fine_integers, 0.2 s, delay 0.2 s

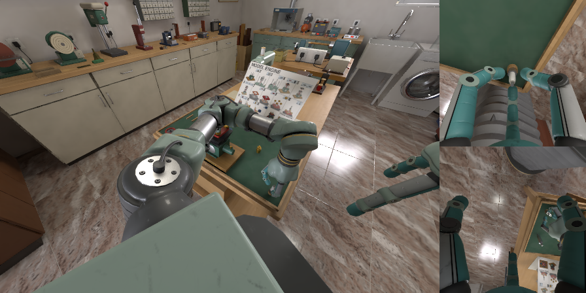R 383 -3 292, 0 0 -100, 0 100 0, 142, tips 0 -82 147, 71 41 147, -71 41 147. L 382 205 55, 0 0 -100, 95 -31 0, 30, tips 0 23 147, 20 -11 146, -20 -12 146. Base. Head 59 45. Camera 68 71 538, 37 61 -70, 85 -52 0
38305,-307,29220,-23,-31381,14,14210,0,-8184,14667,7072,4082,14673,-7070,4080,14674,38243,20509,5530,-25435,-18439,37,3006,0,2301,14660,2031,-1129,14640,-1974,-1150,14610,0,0,0,10220,7786

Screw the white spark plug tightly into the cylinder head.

38322,-331,29216,-25,-31387,10,14210,0,-8180,14669,7068,4079,14675,-7068,4079,14675,38206,20562,4487,-25444,-18438,32,2998,0,2227,14665,2025,-1116,14645,-1988,-1165,14613,0,2,1,10212,7788
